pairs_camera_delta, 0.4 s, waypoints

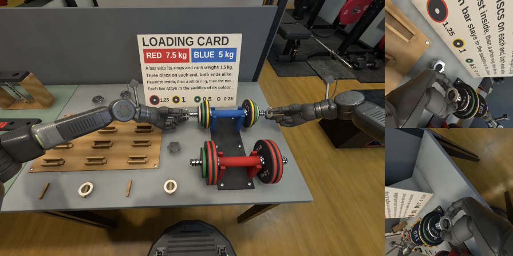R 303 -60 601, -100 2 -2, -1 21 98, 34, tips 15 20 125, 24 69 126, 6 70 125, -10 42 58, -22 41 53. L -29 -52 597, 100 -2 2, 2 -22 -98, 34, tips 16 -21 124, 24 -70 125, 6 -70 125, -10 -42 58, -22 -41 52. Base. Head -2 47. Camera 1324, 0 -62 -79

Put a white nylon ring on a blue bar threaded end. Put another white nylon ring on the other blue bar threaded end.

R: position x=-3 y=+0 z=+1 grip=-14 thumb thumb_x=+1 thumb_y=+9 thumb_z=-1 index index_x=+0 index_y=-4 index_z=-1 middle middle_x=+0 middle_y=-3 middle_z=-1 ring ring_x=+0 ring_y=+0 ring_z=+0 little little_x=+0 little_y=+0 little_z=+0 | L: position x=+3 y=+2 z=+0 grip=-15 thumb thumb_x=+0 thumb_y=-7 thumb_z=-1 index index_x=-1 index_y=+4 index_z=-1 middle middle_x=+0 middle_y=+3 middle_z=-1 ring ring_x=+0 ring_y=+1 ring_z=+0 little little_x=+0 little_y=+0 little_z=+0 | base forward=+0 left=+0 turn_left=+0.0
